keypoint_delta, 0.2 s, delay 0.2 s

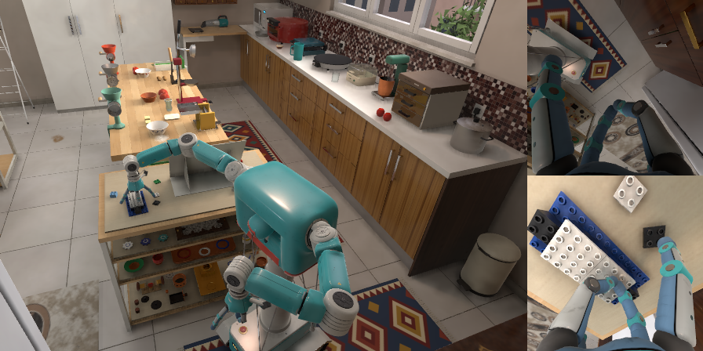R -600 1140 1431, 1 100 0, 42 0 -91, 0, tips 0 -4 122, 77 0 121, 0 4 122, -84 0 118. L -40 1002 671, 0 100 -1, 44 -1 -90, 0, tips 0 6 122, 87 0 116, 0 -5 122, -86 0 116. Base. Camera 1202, 2 56 83, 100 -4 0

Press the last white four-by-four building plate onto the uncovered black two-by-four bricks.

R474499488t500512492i499500501m500482488r500500500 L500500500t500498498i499500500m500502498r500500500
